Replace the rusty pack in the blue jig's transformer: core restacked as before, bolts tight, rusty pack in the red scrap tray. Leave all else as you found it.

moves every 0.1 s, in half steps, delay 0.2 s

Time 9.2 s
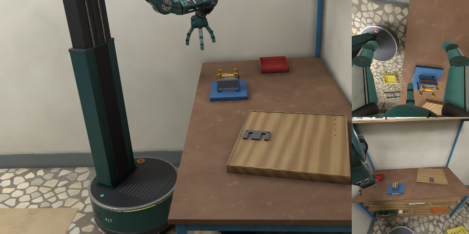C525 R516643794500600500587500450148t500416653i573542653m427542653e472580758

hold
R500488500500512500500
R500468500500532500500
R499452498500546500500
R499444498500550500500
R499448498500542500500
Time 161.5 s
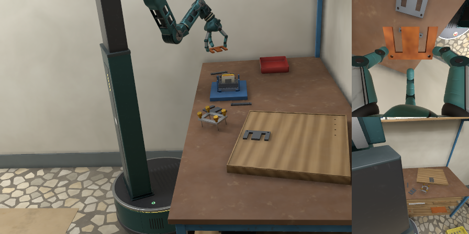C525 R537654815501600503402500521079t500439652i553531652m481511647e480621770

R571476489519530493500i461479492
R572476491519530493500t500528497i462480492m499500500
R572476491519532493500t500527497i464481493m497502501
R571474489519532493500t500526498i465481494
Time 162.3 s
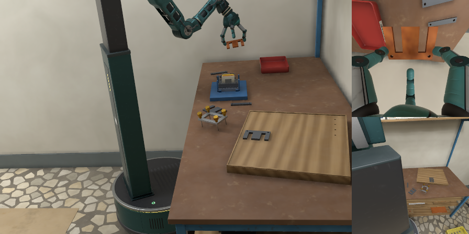C525 R568644811517595527421497561080t500439652i553531652m480511647e495615770

R572474491519530493500i460479492
R571474489519530493500i461479492
R569474490519530493500t500528497i463480492m499501500
R569476490519530493500t500527497i464481493m497502501
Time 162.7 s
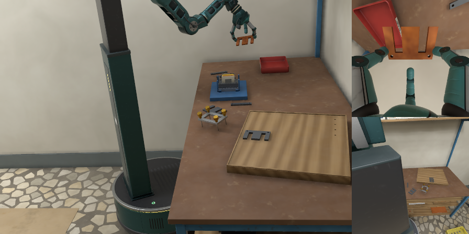C525 R584639810529589535436490577077t500439652i553531652m483510646e503610770

R570476492519532493500t500526498i465482494
R570476492519532493500i465482494m497502501
R570474492519530493500t500528497i463481493m501500500
R570476492519530493500t500530497i461480492m503498499
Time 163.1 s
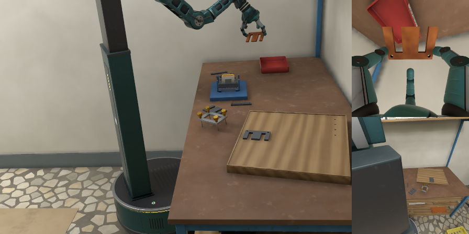C525 R599634808542582539455481587079t500439652i553531652m481511647e511603771

R570476492519532493500i460479491
R568476493517532494500i460479492
R561476492517528494500t500529497i462480492m500500499
R548480494513520496500t500528497i463481493m498501501
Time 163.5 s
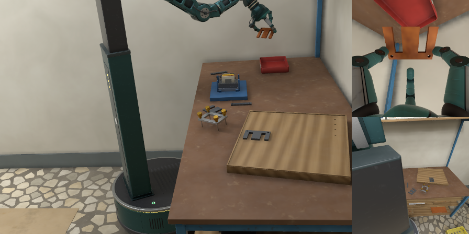C525 R615629806555574539474470592077t500439652i553531652m483510646e519593772

R530488496507514496500t500527497i464482493m497502501
R513492498i464482494
Ri464482493
R497496499500500500500t500529497i462481492m501499499
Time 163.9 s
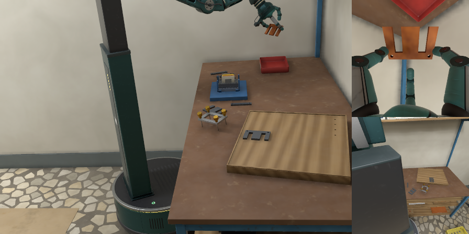C525 R622627805561569537484465592079t500439652i553531652m481511647e524587773

Rt500530497i460480492m503498499
R500500500501500502500i460480492
R500500500i460480491
Ri461480492
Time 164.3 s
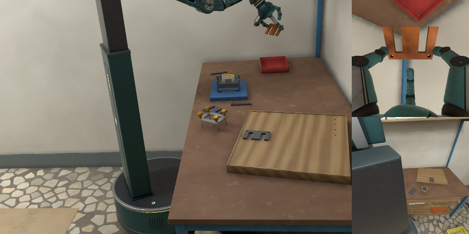C525 R622627805561569538484464592078t500439652i553531652m483510646e524586773

R497500499t500528497i463481493m498501501
R497508499t500527497i464482493m497502501e500512500
R499520498t500526498i465482494m496502502e500526500
R500536500i465483494e500540500
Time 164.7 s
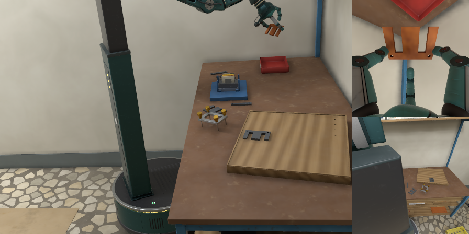C525 R622628805561569538484464592078t500439652i553531652m482510647e524587772

R500544500t500528497i463481493m501500500e500546500
R500554500t500529497i461481492m503498498e500548500
R500554500i461481492e499548498
R497546499i462481492m501499499e500546500
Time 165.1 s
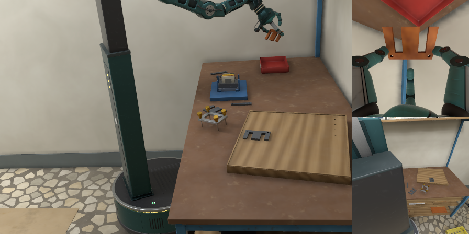C525 R622638805561570538484464592079t500439652i553531652m481511647e524597772

R497544499i462481492e500544500
R500542500t500528497i462481493m499501501e500542500
R500540500i462481493e500544500
R500540500i462481493e500546500
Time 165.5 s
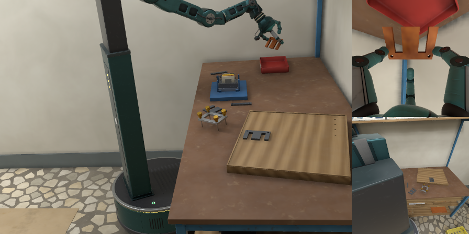C525 R622648805561570538484464592078t500439652i553531652m483510646e524606772

R497544499i463482493e500546500
R497544499i463482493e500544500
R500540500t500527497i463482493e500542500
R500536500i463482493e500542500
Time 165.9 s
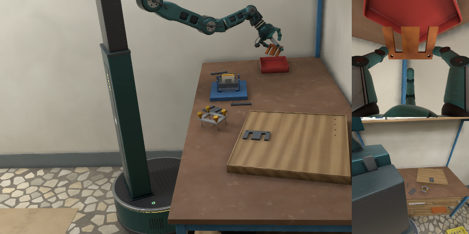C525 R622658805561570538484464592078t500439652i553531652m482510647e524616772

R500528500i463482493m499501500e500542500
R499516498i463482493e500528500
Ri463482493
Rt500528497i462481493m501499500
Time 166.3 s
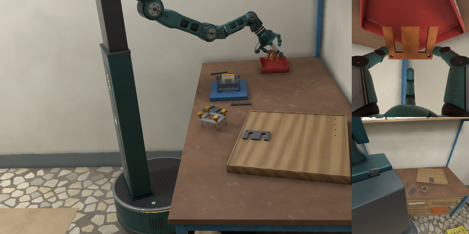C525 R622665805561570538484464592079t500439652i553531652m481511647e524624773

R497500499t500530497i460481492m503498499
Ri460480492
Ri460481492
R500506500t500528497i462482492m499501500
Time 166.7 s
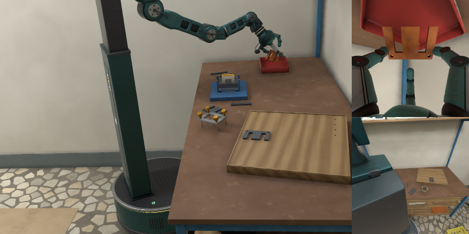C525 R622664805561570538484464592077t500439652i553531652m483510646e524624772

R500520500t500527497i463482493m497502501
R498532501t500526498i464483494m496502502
R498536501i464483494
R498534501t500528497i462482493m501500500
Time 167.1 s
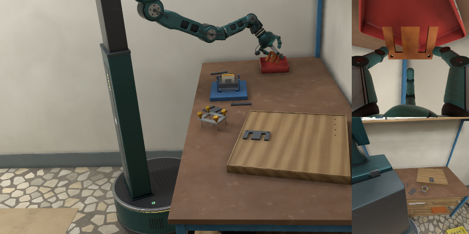C525 R622668805561569538484464592079t500439652i553531652m481511647e524624772

R500530500t500529497i461482493m502499499
R499528498i461482492
R499524498t500528497i462482492
R497520499i462482493
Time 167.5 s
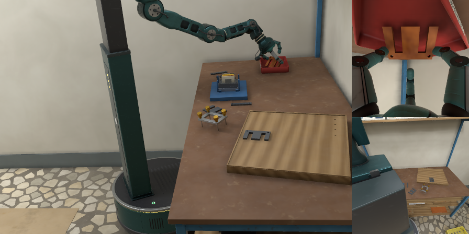C525 R623676805561569538484464592079t500439652i553531652m482511647e524624773

Ri463482493m499500500
Rt500527497i463483493
Ri463483493
Ri463483493
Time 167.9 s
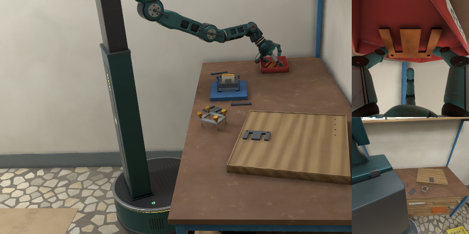C525 R622678805561570538484464592079t500439652i553531652m482511647e524624773

Rt500491500i510506500m487508505
Rt500482497i512507499m481511505
Rt500478496i515508498m480511505
R500500500t500484497i509505498m480512502
R500502500t500502501i499500500m479512500
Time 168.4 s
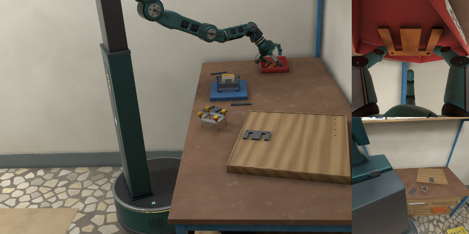C525 R622678805561570538484464592103t500428651i561535652m468518652e524624773

Rt500511503i495497501m481511499
Rt500512503i494497501m486508499
hold
hold
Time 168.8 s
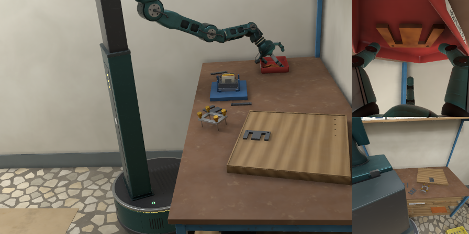C525 R622678805561570538484464592123t500426651i563536652m445532653e524624773

hold
R500478500t500502500i498499500m502499500
R499456498500498500500t500503501i495497501m505497501
R488446495494492505500t500512501i483490501m516491501
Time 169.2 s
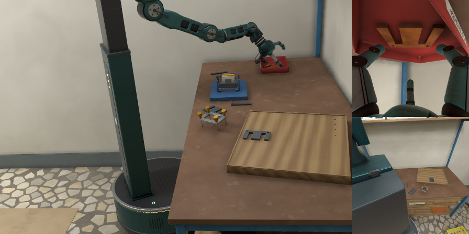C525 R622678805561570538484464592122t500430652i560535652m440535652e524624773

R475446490484484513500t500502501i496497501m504498501
R463454485476476519500t500498499i503502499m496502499
R454466480470470524500t500495499i508505499m492505499
R450474480467468528500
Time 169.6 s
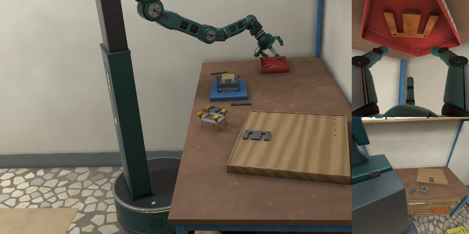C525 R618667804554576537478470593103t500437653i551529653m449529653e524625772

R448474481465466529500
R448474481465466529500
R448472481467468528500
R448474481467468528500
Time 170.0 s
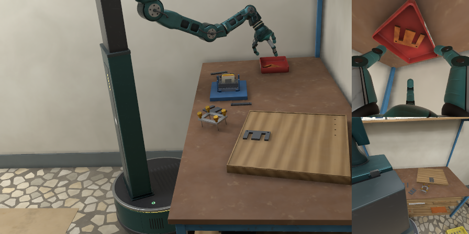C525 R607662799529592526460487591116t500433652i557533652m443533652e525622774

R451476482466468526500
R459480485471472522500
R468486489479480517500
R483492493489490510500
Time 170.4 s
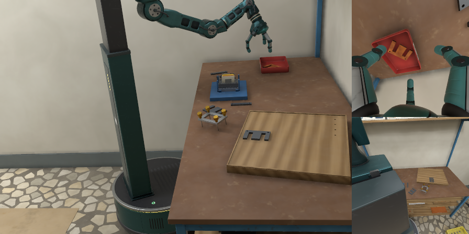C525 R596656795507600507441498581116t500433652i558533652m442533652e525619777

hold
hold
R500500500500500500500
hold
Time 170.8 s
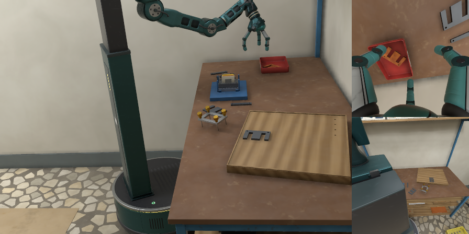C525 R592655794500600500436500577116t500433652i558533652m442533652e525618778

B500500497
B500500493
B499500487
B499500481
B499500475
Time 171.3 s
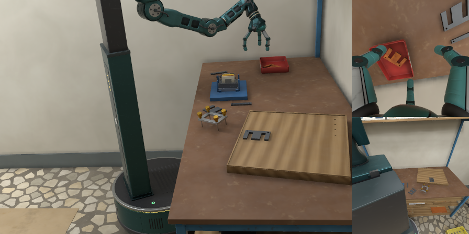C525 R593655791500600500437500578116t500433652i558533652m442533652e526618776

B499500470
R502500499 B498500466
B498500461
B498500456
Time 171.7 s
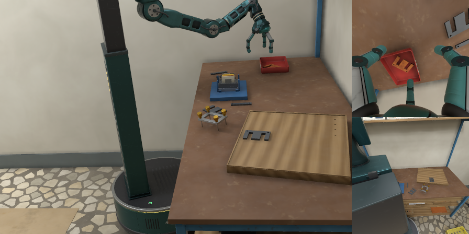C525 R597655777500600500444500583116t500433652i558533652m442533652e528618769

R499500498 B498500451
B497500447
R499500498 B497500443
B497500439
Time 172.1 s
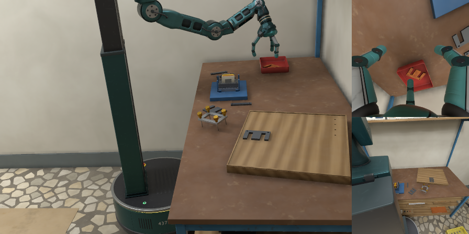C525 R600655754500600500457500590116t500433652i558533652m442533652e531618755

B497500435
R501500497 B496500431
B496500428
B496500425
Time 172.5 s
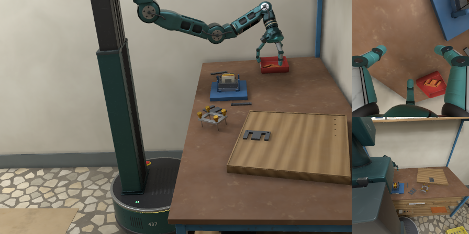C525 R599655722500600500475500597116t500433652i558533652m442533652e532618736

B496500422
B496500419
B496500417
B496500416
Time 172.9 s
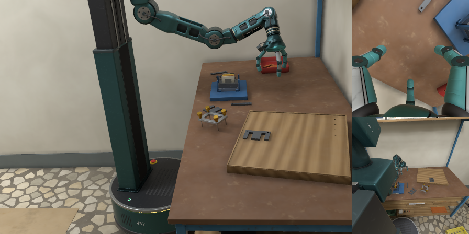C525 R590655685500600500498500600116t500433652i558533652m442533652e528618714

B496500414
B496500413
B495500412
B495500411
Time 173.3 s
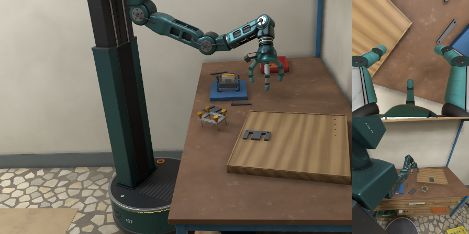C525 R570655648500600500523500597116t500433652i558533652m442533652e518618692

B495500411
B496500411
B496500412
B496500413
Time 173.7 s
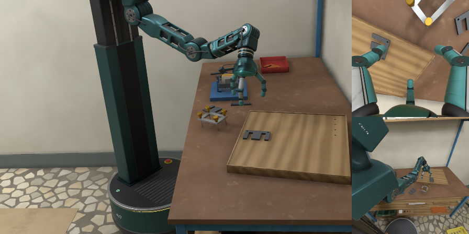C525 R541655616500600500547500588116t500433652i558533652m442533652e502618672

B495500414
B495500416
B496500418
B496500420
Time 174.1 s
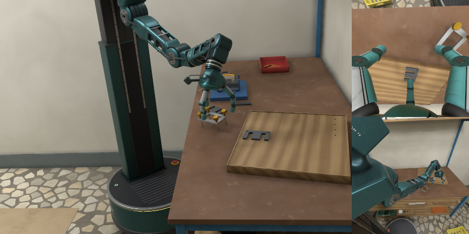C525 R506655594500600500568500573116t500433652i558533652m442533652e482618658

B496500422
B496500426
B496500429
B496500433
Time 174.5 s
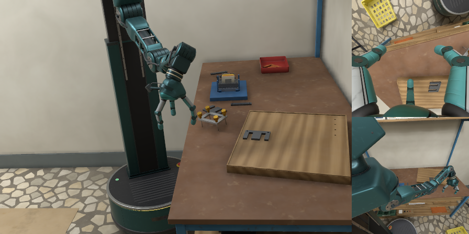C525 R469655581500600500583500556116t500433652i558533652m442533652e461618650

B497500436
B497500440
B497500445
R503500501 B497500449
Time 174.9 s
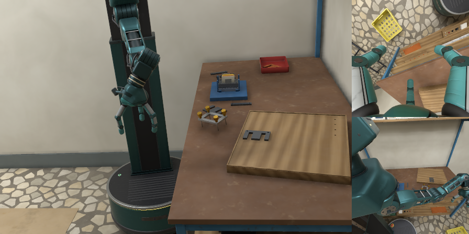C525 R438655578500600500592500539116t500433652i558533652m442533652e443618646

B497500454
B498500459
B498500463
B498500468
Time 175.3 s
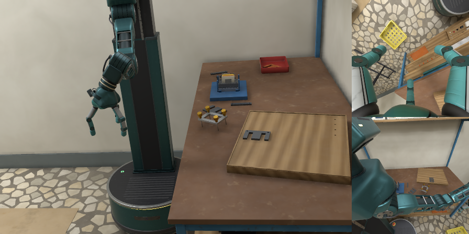C525 R415655579500600500597500526116t500433652i558533652m442533652e429618647

B498500474
B499500479
R502500499 B499500484
R504500498 B500500490
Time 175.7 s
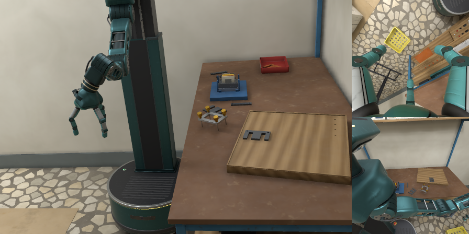C525 R401655582500600500598500517116t500433652i558533652m442533652e421618647

B500500495
hold
hold
hold
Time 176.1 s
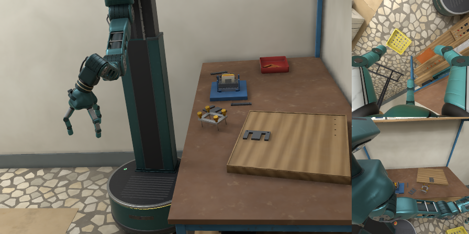C525 R399655582500600500599500515116t500433652i558533652m442533652e419618648

B503500500
B511500501
B521500503
B531500505
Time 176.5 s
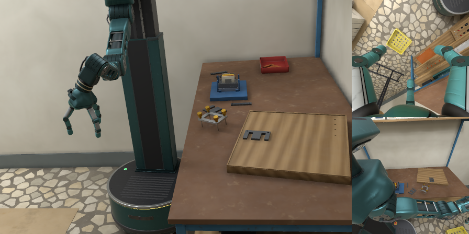C525 R398654581500600499599500515116t500433652i558533652m442533652e419618646

B540500507
B548501508
B555501509
B560501507
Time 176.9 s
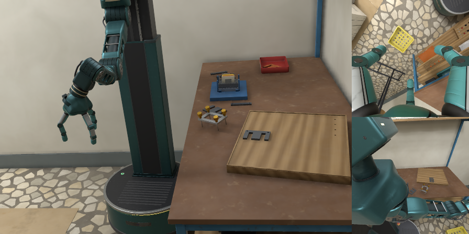C525 R397655564500600500599500517116t500433652i558533652m442533652e417618630

B565501506
B568501507
B570501507
B570501507
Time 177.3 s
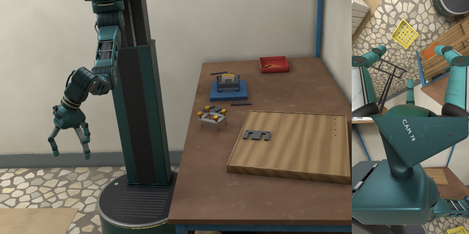C525 R395655537500600500598500519116t500433652i558533652m442533652e413618603

B568501507
B565500506
B560500505
B554500506
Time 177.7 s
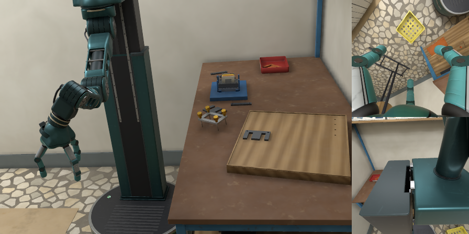C525 R393655507500600500598500521116t500433652i558533652m442533652e410618574

B547500506
B539500505
B531500504
B521500503
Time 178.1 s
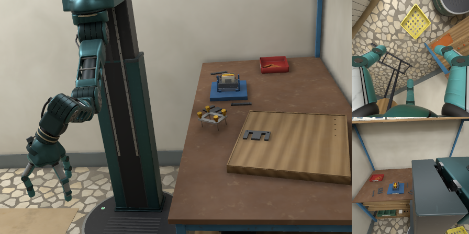C525 R392655487500600500597500523116t500433652i558533652m442533652e408618554

B510500501
B503500503
B500500511
B499500523
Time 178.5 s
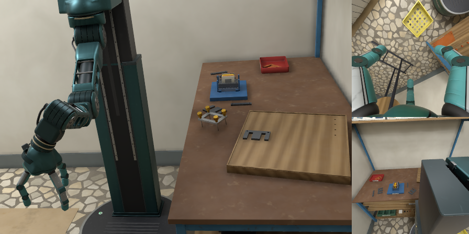C525 R392655481500600500597500523116t500433652i558533652m442533652e408618548

R504502498 B499500536
B500500547
B500500557
R503498501 B500500565
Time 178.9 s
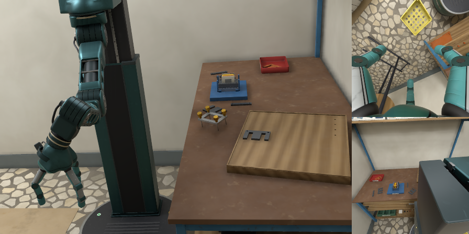C525 R409655480500600500594500533116t500433652i558533652m442533652e418618549

B500500571
B500500575
B500500578
B500500579
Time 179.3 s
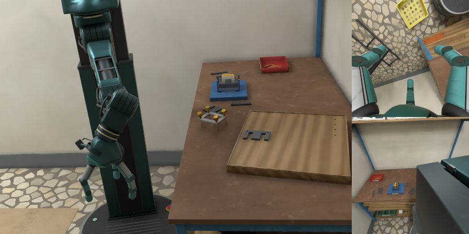C525 R443655484500600500586500551116t500433652i558533652m442533652e438618552

B500500578
B500500575
B500500569
B500500561
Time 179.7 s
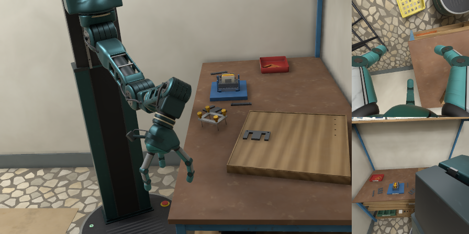C525 R479655496500600500572500570116t500433652i558533652m442533652e458618561

B500500553
B500500543
R497500499 B500500532
B501500520
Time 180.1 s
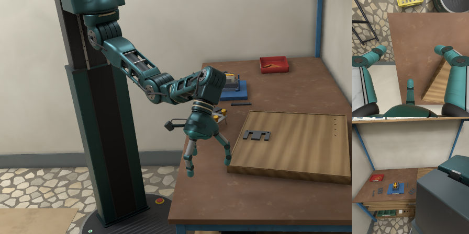C525 R503655509500600500559500581116t500433652i558533652m442533652e471618571

B501500509
R498500496
hold
hold
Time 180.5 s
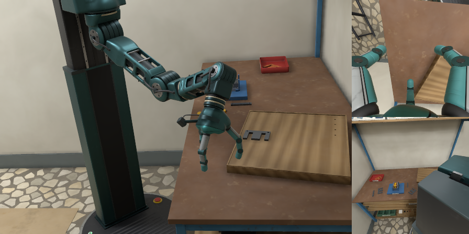C525 R508655513500600500556500583116t500433652i558533652m442533652e474618573

hold
hold
R521504505500506491500
R544506512498514479500
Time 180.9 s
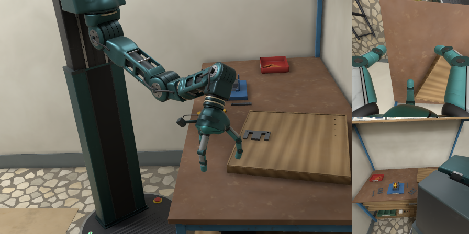C525 R507655513500600500556500583116t500433652i558533652m442533652e474618573

R569508521497524468500
R586510528500530460500
R597508532502536454500
R598504534504540453500
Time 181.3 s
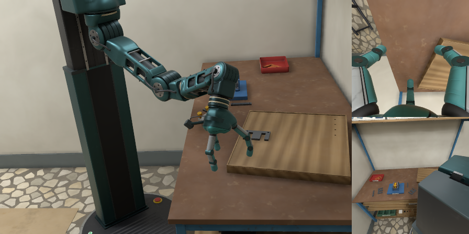C525 R522656516522598497567487573116t500433652i558533652m442533652e476618575

R597500537507544452500
R596496539512550452500
R593494543516556452500
R590494546520560452500
